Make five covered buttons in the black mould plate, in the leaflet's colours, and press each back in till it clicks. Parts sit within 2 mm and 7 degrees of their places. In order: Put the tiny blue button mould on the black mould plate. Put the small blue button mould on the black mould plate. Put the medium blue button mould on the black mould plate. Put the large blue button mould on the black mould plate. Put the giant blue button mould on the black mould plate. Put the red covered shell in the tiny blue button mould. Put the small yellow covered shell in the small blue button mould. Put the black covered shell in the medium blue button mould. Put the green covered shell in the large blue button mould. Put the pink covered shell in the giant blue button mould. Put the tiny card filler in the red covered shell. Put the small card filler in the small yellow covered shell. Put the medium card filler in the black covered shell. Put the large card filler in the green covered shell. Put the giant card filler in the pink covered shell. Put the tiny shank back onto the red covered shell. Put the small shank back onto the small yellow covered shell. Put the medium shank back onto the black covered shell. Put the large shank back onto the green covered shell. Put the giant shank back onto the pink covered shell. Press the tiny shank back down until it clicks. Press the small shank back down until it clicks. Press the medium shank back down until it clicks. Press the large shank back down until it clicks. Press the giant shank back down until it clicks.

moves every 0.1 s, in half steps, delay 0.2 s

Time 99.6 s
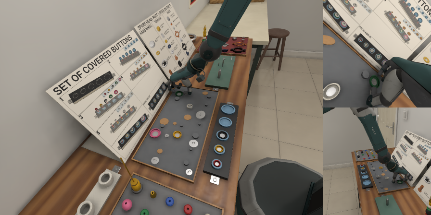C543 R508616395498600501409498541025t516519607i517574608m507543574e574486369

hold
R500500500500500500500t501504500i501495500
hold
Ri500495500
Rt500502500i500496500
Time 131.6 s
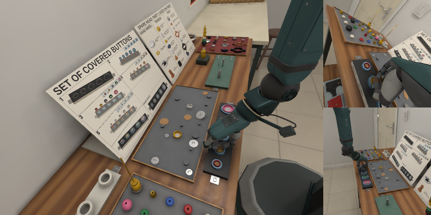C543 R532614321495600500401495489005t518532606i518561608m506543567e574475329

Ri499501501m500500505
Rm500500505
Rm500501504
R500498500m500500502
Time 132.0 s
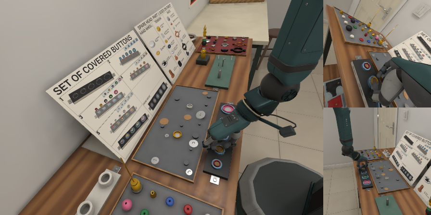C543 R532614321495600500401495489010t518529606i518564608m506543571e574475329

R501490502m500500501
R502482504t499497500i500503499m500500501
R502476516500504500500
R503474533500508500500i500502500
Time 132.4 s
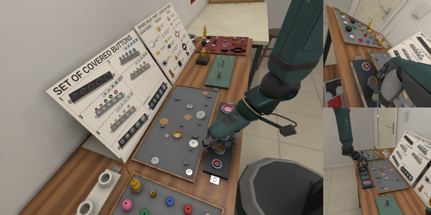C543 R532612321495600500401495489010t518529606i517565608m506543574e574474329

R502478556500514500500
R504488576500520500500
R505496595499524498500
R507500605499528498500
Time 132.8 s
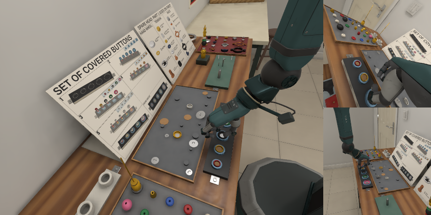C543 R532608329495600500400495496014t517526606i517567608m506543574e577470333

R508500612500528500500
R508500614500528500500
R508500614502528499500
R508500614502528499500
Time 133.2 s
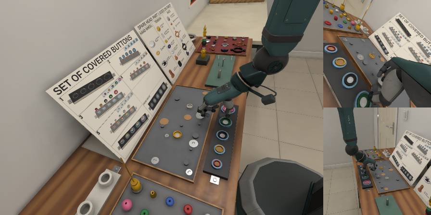C543 R534607351496600501401496516014t517526606i517567608m506543574e578469345

R508500614502526499500
R508500614502526499500
R508502603500524500500
R508502588500520500500
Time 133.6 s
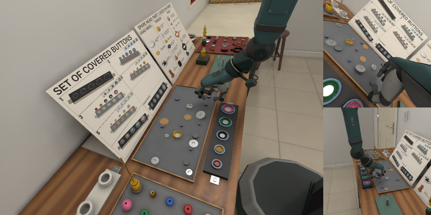C543 R535608373497600501406497535014t517526606i517567608m506543574e581469358

R505506569502514499500
R505510554502510499500
R505516537500508500500
R505518522
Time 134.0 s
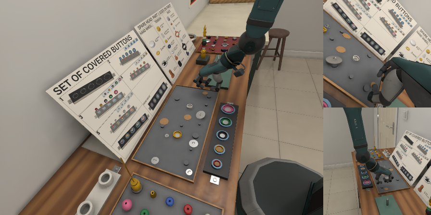C543 R536609389497600501412497547014t517526606i517567608m506543574e584471368

R502512510
R502508504
hold
hold
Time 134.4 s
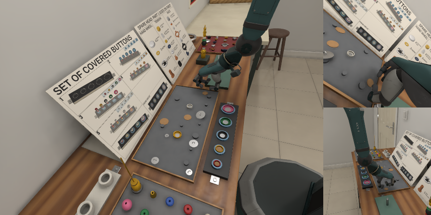C543 R537612393497600501413497550014t517526606i517567608m506543574e583474371

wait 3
R497506499
R497514497
R497520497500498500500
R497524497
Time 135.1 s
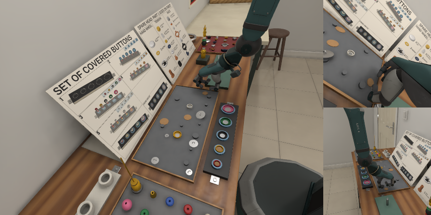C543 R537612393497600502413497549014t517526606i517567608m506543574e583475372

R499520498
R500516500
hold
R500504500
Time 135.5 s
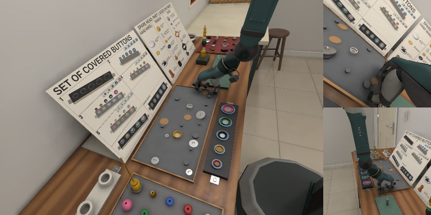C543 R536617393497600502413497549014t517526606i517567608m506543574e580479372

hold
Rt500504500i500495500
hold
Ri501495500
